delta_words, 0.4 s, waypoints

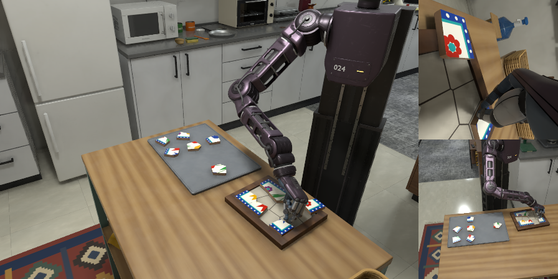R 215 646 664, -32 88 -36, 74 0 -67, 0, tips 13 33 105, 13 47 106, 5 36 63, -8 34 55, -17 33 50. Base. Camera 683, -1 50 87, 100 2 0

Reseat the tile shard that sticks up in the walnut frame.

R right 53 up 26 away 34 cw 15 open 38t500472500i499528500m500500500r500500500l500500500 B500500500
